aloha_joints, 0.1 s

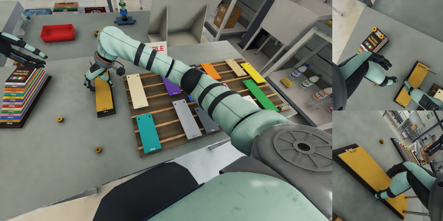R joints 76 24 -42 75 102 -89 -6, 570 34 22, 3 -2 -100, 10 100 -2, 54, tips 14 5 105, 17 72 105, 3 72 106. L joints 130 51 -128 69 -58 77 -111, 621 161 148, -18 -70 -69, -33 -62 72, 30, tips 13 -18 104, 20 -60 106, 5 -61 105. Torso joints 177. Base. Head -26 49. Camera 172 -33 426, 42 -29 -86, -42 -90 9
[2.269, 0.893, -2.226, 1.209, -1.007, 1.349, -1.946, 0.37, 0.013, -0.018, 0.104, 0.020, -0.060, 0.106, 0.005, -0.061, 0.105, 1.319, 0.417, -0.734, 1.306, 1.783, -1.553, -0.101, 0.67, 0.014, 0.005, 0.105, 0.017, 0.072, 0.105, 0.003, 0.072, 0.106, 0.177, 0.000, 0.000, 0.000, -0.449, 0.852]

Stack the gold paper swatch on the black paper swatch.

[2.269, 0.893, -2.226, 1.209, -1.007, 1.349, -1.946, 0.37, 0.013, -0.017, 0.105, 0.020, -0.061, 0.106, 0.005, -0.061, 0.105, 1.319, 0.417, -0.734, 1.306, 1.783, -1.554, -0.101, 0.70, 0.014, 0.003, 0.105, 0.017, 0.072, 0.105, 0.003, 0.072, 0.106, 0.177, 0.000, 0.000, 0.000, -0.449, 0.851]
